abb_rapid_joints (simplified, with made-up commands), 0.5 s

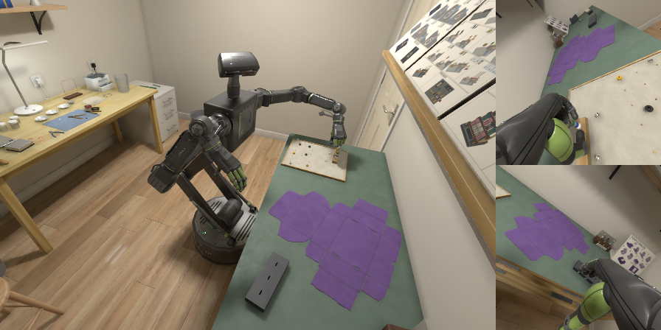R joints -24 68 82 128 93 -111 18, 256 -440 251, 0 0 -100, 100 0 0, 96, tips 15 -12 123, 21 106 124, 4 106 125, -13 107 122, -28 104 102. L joints 86 58 -85 80 114 -65 -49, 537 288 93, 1 0 -100, -43 90 0, 11, tips 18 -28 106, 18 -66 108, 7 -43 74, -10 -41 66, -21 -39 59. Torso joints 357. Base. Camera 588 -1036 835, -32 73 -60, 89 45 6
T_ROB_R: MoveAbsJ [-24.4,68.2,81.6,128.5,93.4,-110.8,18.1], v10, fine, tool0;
T_ROB_R: g_MoveTo 96.0;
T_ROB_R: Set_thumb [14.9,-12.0,123.1];
T_ROB_R: Set_index [21.1,105.7,124.2];
T_ROB_R: Set_middle [3.9,106.3,125.3];
T_ROB_R: Set_ring [-12.5,106.7,121.6];
T_ROB_R: Set_little [-28.2,104.4,102.2];
T_ROB_L: MoveAbsJ [86.0,57.9,-85.0,79.6,114.4,-64.7,-49.0], v10, fine, tool0;
T_ROB_L: g_MoveTo 11.0;
T_ROB_L: Set_thumb [17.6,-28.4,106.4];
T_ROB_L: Set_index [17.5,-65.6,107.8];
T_ROB_L: Set_middle [6.6,-43.1,73.7];
T_ROB_L: Set_ring [-10.0,-40.6,65.5];
T_ROB_L: Set_little [-21.4,-39.2,59.3];
Set_torso [356.6];
Set_base [0.0,0.0,0.0];

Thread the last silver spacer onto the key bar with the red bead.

T_ROB_R: MoveAbsJ [-24.4,68.3,81.7,128.4,93.5,-110.9,18.2], v10, fine, tool0;
T_ROB_L: MoveAbsJ [83.8,52.9,-84.6,85.8,121.0,-77.4,-72.7], v200, fine, tool0;
T_ROB_L: g_MoveTo 11.2;
T_ROB_L: Set_thumb [17.6,-28.3,106.3];
T_ROB_L: Set_index [17.5,-65.6,107.7];
T_ROB_L: Set_middle [6.6,-43.9,73.0];
T_ROB_L: Set_ring [-10.0,-40.3,65.4];
T_ROB_L: Set_little [-20.9,-39.1,59.4];
Set_torso [355.7];
Set_base [-0.2,0.1,0.0];
